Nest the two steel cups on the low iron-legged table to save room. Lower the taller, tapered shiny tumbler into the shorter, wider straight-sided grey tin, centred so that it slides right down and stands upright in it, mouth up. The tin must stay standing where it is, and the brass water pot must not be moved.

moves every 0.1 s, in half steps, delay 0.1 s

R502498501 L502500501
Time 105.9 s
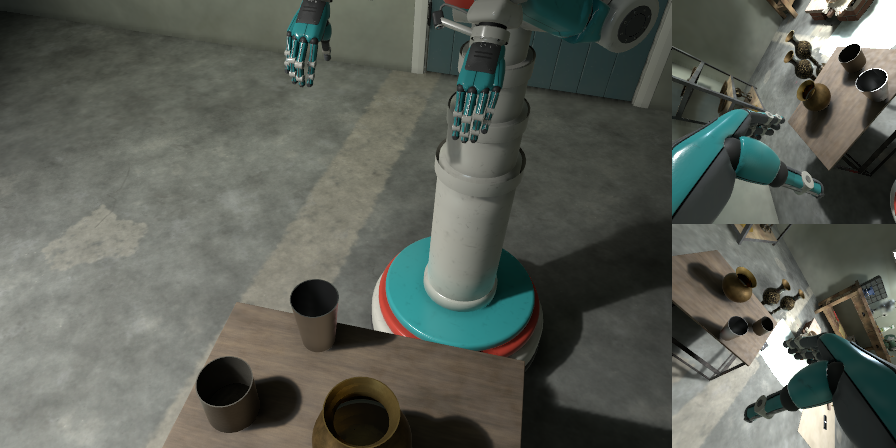C543 R492599430500600500463500407063t510492581i514569582m503570583r492570580l481569568e503557500 L539599395500600500537500593063t510508581i514431582m503430583r492430580l481431568e593583430

R502502501 L502502501
R502508501e503512499 L502508501e498510499
R502518501e507524499 L502518501e498520499
R502528501e512538499 L502528501e498530499
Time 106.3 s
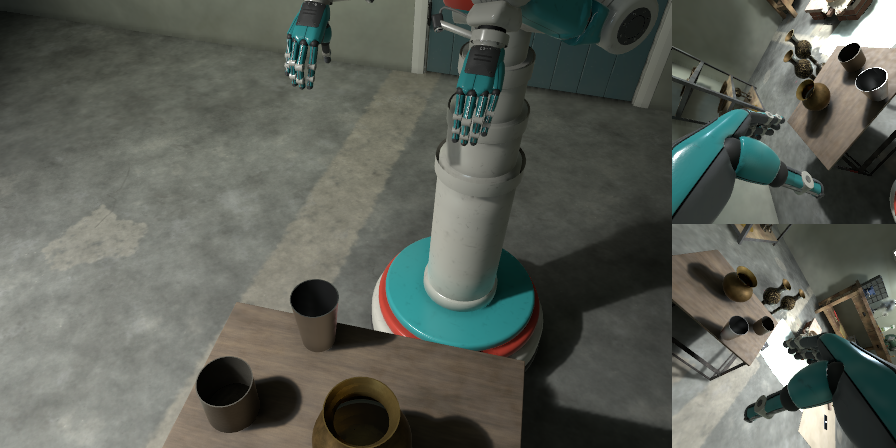C543 R492601430500600500463500407063t510492581i514569582m503570583r492570580l481569568e504559500 L539601395501600500537499593063t510508581i514431582m503430583r492430580l481431568e593585430

R502536501e517548497 L502534501e498538499
R502546501e515550496 L504542502e500542500
R501554503503500499500e507548494 L502550501e502542501
R503556503e501544494 L502552501e503542499
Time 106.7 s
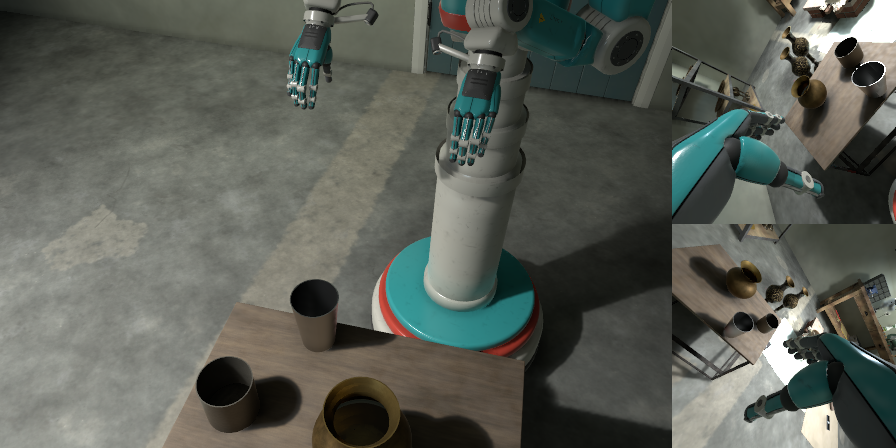C543 R492609430500600500463501407063t510492581i514569582m503570583r492570580l481569568e506567499 L539609395501600500537499593063t510508581i514431582m503430583r492430580l481431568e593591430

R504550502503500499500e498542495 L502546501e501544498
R504548502503500499500e497542497 L502544501e500544500
R503546503503500499500e497542497 L502544501e500544500
R503546503504500500500e497542497 L502544501e498544499
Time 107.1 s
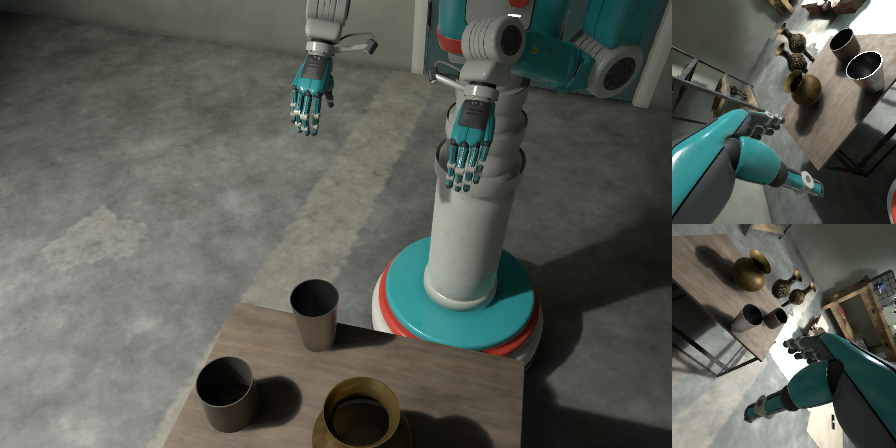C543 R492622431501600503463503407063t510492581i514569582m503570583r492570580l481569568e507578499 L539621396501600500537499593063t510508581i514431582m503430583r492430580l481431568e593603430

R503544503e497540497 L502540501e499544497
R502544501503500499500e497540497 L502540501e499542497
R501544503503500497500e497540497 L504540502e498542499
R503546503e497540497 L502542501e498542499
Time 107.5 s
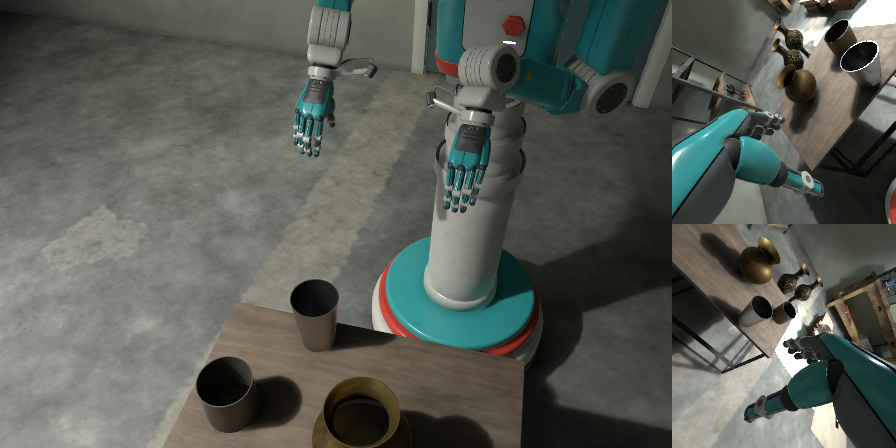C543 R492631431502600505463506407063t510492581i514569582m503570583r492570580l481569568e506584498 L539629395501600500537499593063t510508581i514431582m503430583r492430580l481431568e593610430

R503548503503500499500e497540497 L502544501e499542497
R503546503504500500500e498540495 L502542501e499542497
R503546503504500500500e496540494 L502542501502500501500e498542499
R504544502503500499500e495538496 L502540501e498542499
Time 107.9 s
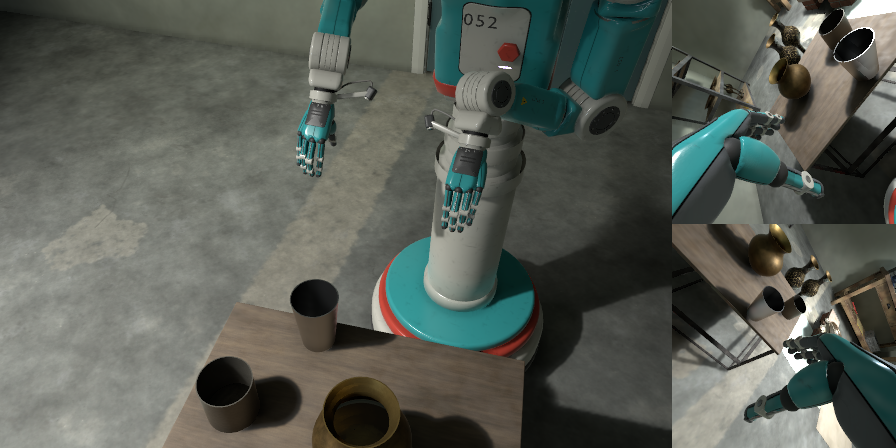C543 R492642432503600509463509408063t510492581i514569582m503570583r492570580l481569568e506595497 L539639395500600501537499593063t510508581i514431582m503430583r492430580l481431568e593621430

R503544503503500497500e495538496 L502540501500500500500e498542499
R503544503e498540495 L502540501e499542497
R503544503503500499500e498540495 L502540501e499542497
R503546503504500500500e496540494 L502540501e498542499
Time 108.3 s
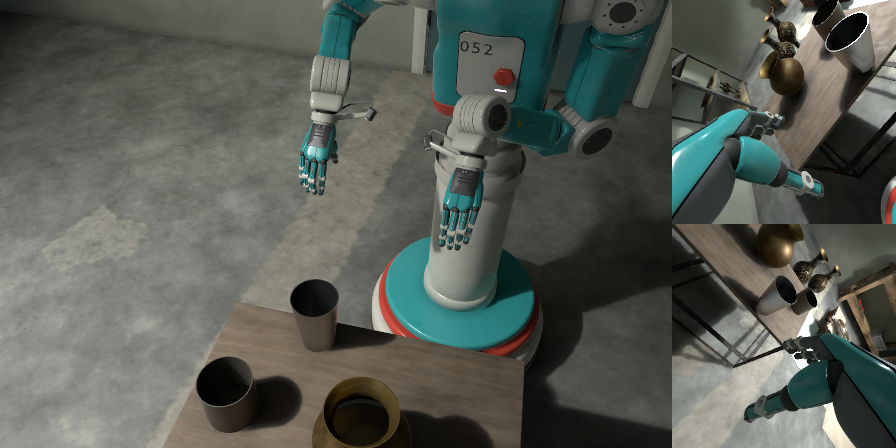C543 R492651432505599510463511408063t510492581i514569582m503570583r492570580l481569568e506601497 L539647396501600501537499593063t510508581i514431582m503430583r492430580l481431568e593628430

R503548503504500500500e496540494 L502542501e500542496
R503546503503500497500e496538494 L502540501e502542490
R503542503503500497500e495538496 L502538501e503542484
R503544503504500500500e496538494 L502540501e503544484
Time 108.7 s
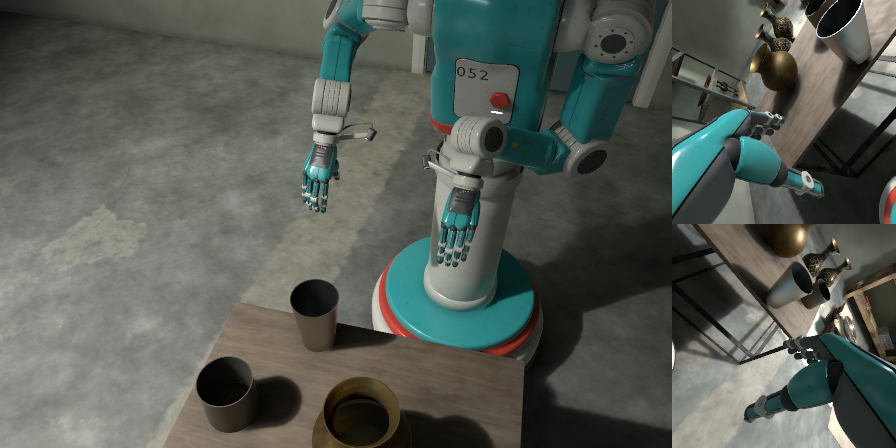C543 R493662433506599514463515408063t510492581i514569582m503570583r492570580l481569568e505611496 L539657396501600501537499593063t510508581i514431582m503430583r492430580l481431568e594639428

R503542503504500500500e495538496 L502538501e501544487
R501534503e495534496 L502530501e496544494
R501524503503500499500e496526498 L500520500e495534498
R501514503e496516498 L500512500e496518498
